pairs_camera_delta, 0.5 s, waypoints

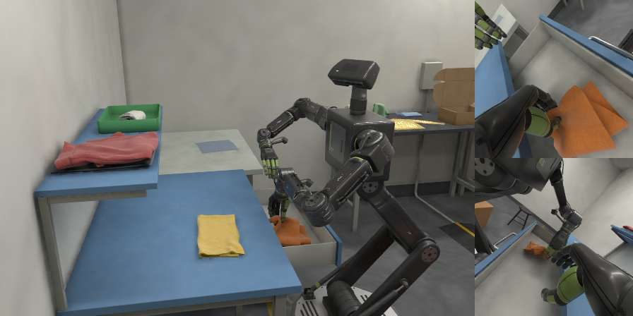R 171 84 1939, 7 100 -3, 12 -4 -99, 56, tips 15 11 124, 21 83 125, 4 83 125, -13 83 121, -28 86 109. L 187 259 1748, -5 100 6, 9 6 -99, 7, tips 17 -39 123, 21 -62 125, 4 -60 125, -13 -56 121, -27 -58 109. Base. Camera 1574, -1 -95 -31

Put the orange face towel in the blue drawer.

R: position x=+0 y=+0 z=+1 grip=+1 thumb thumb_x=+0 thumb_y=+0 thumb_z=+0 index index_x=+0 index_y=+0 index_z=+0 middle middle_x=+0 middle_y=+0 middle_z=+0 ring ring_x=+0 ring_y=+0 ring_z=+0 little little_x=+0 little_y=-1 little_z=+0 | L: position x=+26 y=-6 z=-15 rotation rx=-5.1 ry=+4.6 rz=-1.3 grip=-7 thumb thumb_x=+0 thumb_y=-10 thumb_z=-3 index index_x=+0 index_y=+8 index_z=-3 middle middle_x=+0 middle_y=+3 middle_z=-1 ring ring_x=+0 ring_y=+0 ring_z=+0 little little_x=+0 little_y=-1 little_z=+0 | base forward=+1 left=+0 turn_left=+0.0
